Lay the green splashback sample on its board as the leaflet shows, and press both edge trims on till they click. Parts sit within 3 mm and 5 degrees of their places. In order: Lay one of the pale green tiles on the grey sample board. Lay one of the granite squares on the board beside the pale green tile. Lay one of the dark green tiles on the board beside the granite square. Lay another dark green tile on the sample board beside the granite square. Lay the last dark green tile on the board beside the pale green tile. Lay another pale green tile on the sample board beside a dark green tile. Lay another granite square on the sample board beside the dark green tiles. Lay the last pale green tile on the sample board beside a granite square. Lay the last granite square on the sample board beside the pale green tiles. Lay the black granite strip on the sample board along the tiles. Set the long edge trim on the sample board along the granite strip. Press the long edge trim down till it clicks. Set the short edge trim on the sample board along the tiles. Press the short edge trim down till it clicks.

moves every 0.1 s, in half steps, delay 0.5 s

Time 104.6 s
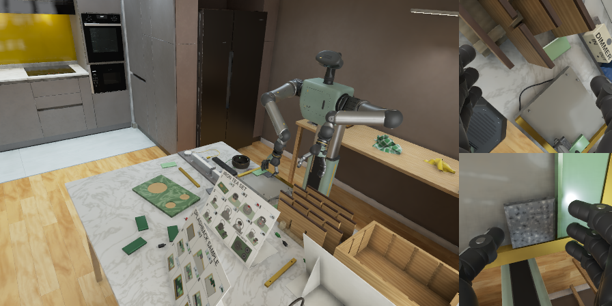C529 R586762667485597519442476578062t500459645i523539647m500539646r477539647e576650709 L628709594467587464406469512113t500566645i523436647m500435647r477435647e716627592

hold
R499494504
R495476510
R487456519496500501500e478462516
R471448539487500504500e453444550
R457450561477498508500
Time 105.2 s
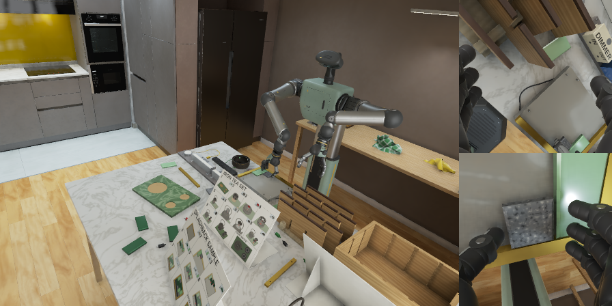C529 R586762667485597519442476578062t500459645i523539647m500539646r477539647e576650709 L628709594467587464406469512113t500566645i523436647m500435647r477435647e716627592

R450456572470498510500
R449462574468496511500
R448464577468496511500
R448466577470498510500 L503498501
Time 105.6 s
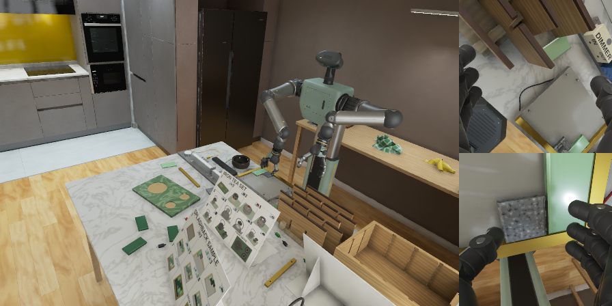C529 R585757669485597518442476578062t500459645i523539647m500539646r477539647e573646711 L628709594467587464406469511113t500566645i523436647m500435647r477435647e716627592

R445468580473498509500
R443472581480498509500e473504659
R441478581486498509500e486528659
R439482582492500509500e501526645
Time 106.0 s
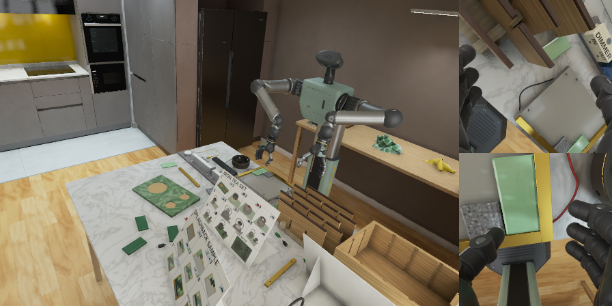C529 R574748682477597498442488581062t500459645i523539647m500539646r477539647e558635733 L627709594467587464406469512113t500566645i523436647m500435647r477435647e716627592

R436486581501502508500e513522625
R438490580507502508500e517522602
R444492572509502508500
R451492561508502506500
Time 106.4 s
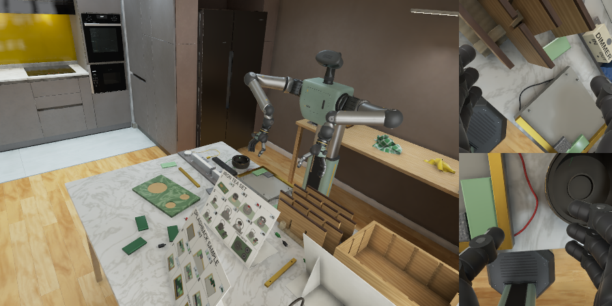C529 R562741698470593478441500581062t500459645i523539647m500539646r477539647e549632766 L628709594467587464406469511113t500566645i523436647m500435647r477435647e717627592

R464494548506502504500
R477496533503502503500
R489498516
hold
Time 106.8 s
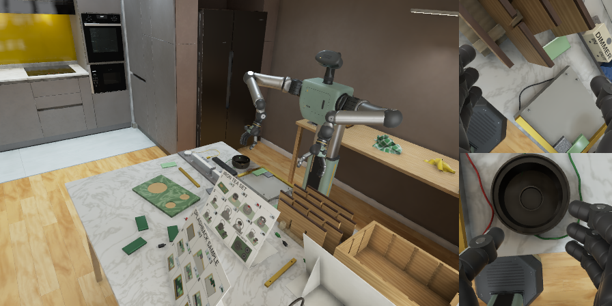C529 R548738716464591477441497581062t500459645i523539647m500539646r477539647e551638795 L627709594467587464406469512113t500566645i523436647m500435647r477435647e717627592

hold
hold
hold
hold
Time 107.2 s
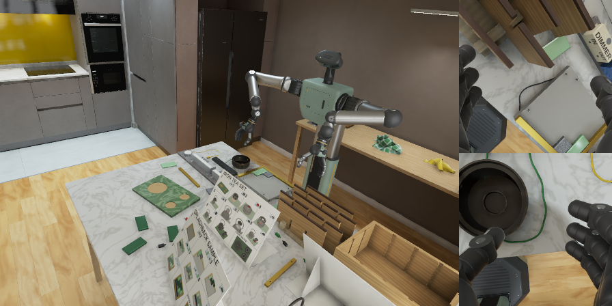C529 R539737727461590482442492581062t500459645i523539647m500539646r477539647e555638806 L627709594467587464406469512113t500566645i523436647m500435647r477435647e716627592

R503498501
hold
R504498499
hold
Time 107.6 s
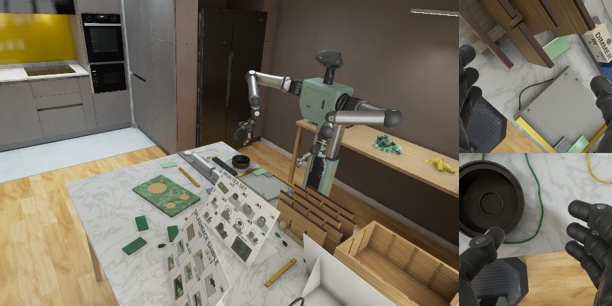C529 R538737728461590482443491581062t500459645i523539647m500539646r477539647e555638807 L627709594467587464406469512113t500566645i523436647m500435647r477435647e716627592

R503498501
hold
B500498500
B501493500
B502486500
B504478500
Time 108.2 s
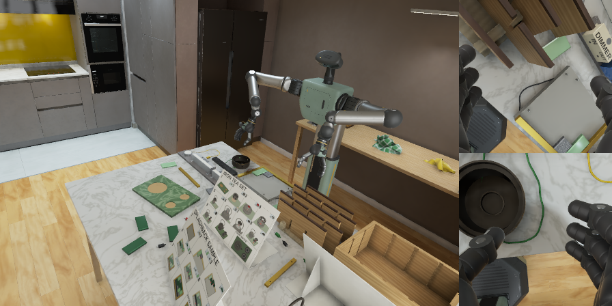C529 R539737727461590482442491581062t500459645i523539647m500539646r477539647e555638806 L627709594467587464406469512113t500566645i523436647m500435647r477435647e716627592

B505471501
B505465501
B506458500
B507452500
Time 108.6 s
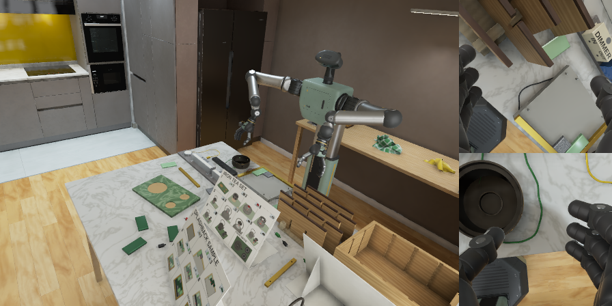C529 R538736728461590482443491581062t500459645i523539647m500539646r477539647e554638807 L627709595467587464406469511113t500566645i523436647m500435647r477435647e716627593

B508448501
B509443501
B510438501
B510435501
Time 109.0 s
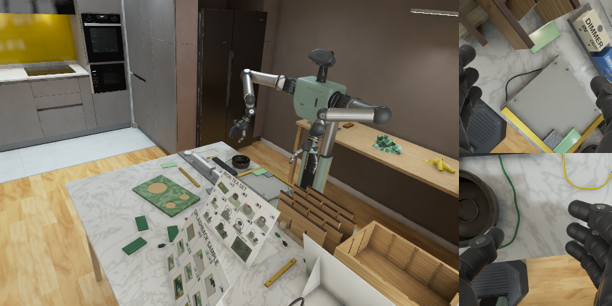C529 R528737738461590482442491581062t500459645i523539647m500539646r477539647e545638816 L616709605467587464406469511113t500566645i523436647m500435647r477435647e707627602

B510433501
B511431501
B511430501
B511430501
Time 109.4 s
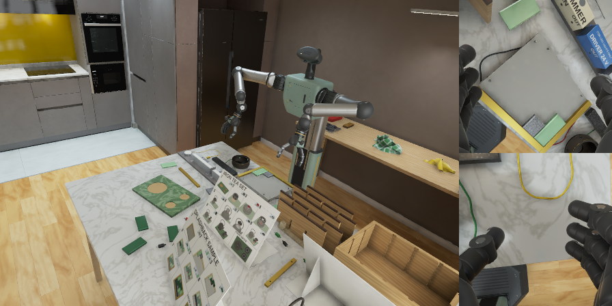C529 R511736755461590482442491581062t500459645i523539647m500539646r477539647e529638831 L600709622467587464406469511113t500566645i523436647m500435647r477435647e691627618

B511431501
B510433501
B510435501
B510439501
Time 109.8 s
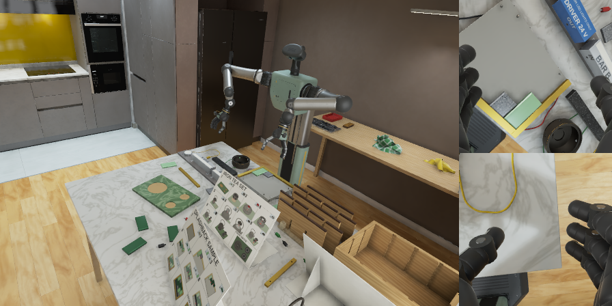C529 R489737776461590482442491581062t500459645i523539647m500539646r477539647e508638852 L579709643467587464405469511113t500566645i523436647m500435647r477435647e671627639

B509444501
B508447501
B507453501
B506458500
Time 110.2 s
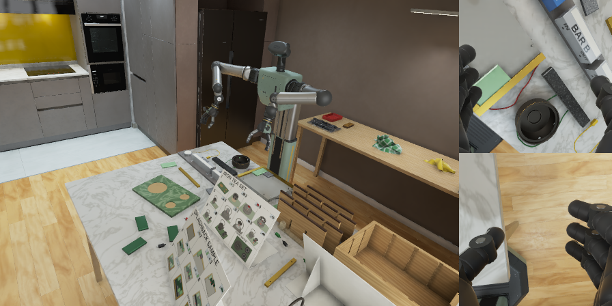C529 R467737797461590482442491581062t500459645i523539647m500539646r477539647e486638873 L557709664468587464405469511113t500566645i523436647m500435647r477435647e649627661

B505465500
B504471500
B504478501
B503486500
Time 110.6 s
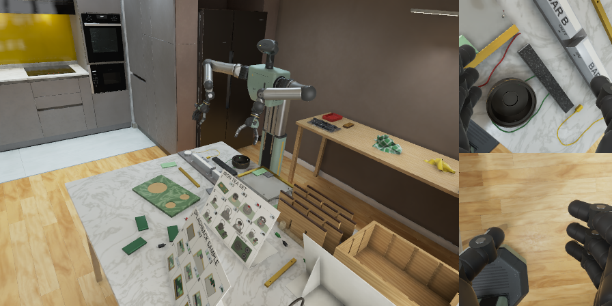C529 R449737814461590481441491581062t500459645i523539647m500539646r477539647e467638890 L540709682468587464405469510113t500566645i523436647m500435647r477435647e631627679

B501494500
B500497502
R506496498 B500495508
B500490514
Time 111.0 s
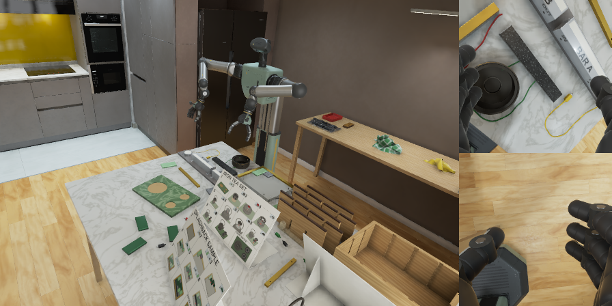C529 R439737824461590481441492581062t500459645i523539647m500539646r477539647e455638902 L529709692468587463405469510113t500566645i523436647m500435647r477435647e620627690

B500485521
B500480528
B501476534
B501471540
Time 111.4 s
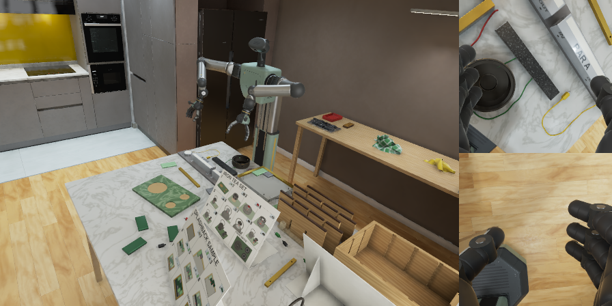C529 R437737825461590481441491580062t500459645i523539647m500539646r477539647e452638904 L528709693468587463405469510113t500566645i523436647m500435647r477435647e617627693

B501467546
B502464553
B503461557
B503457562
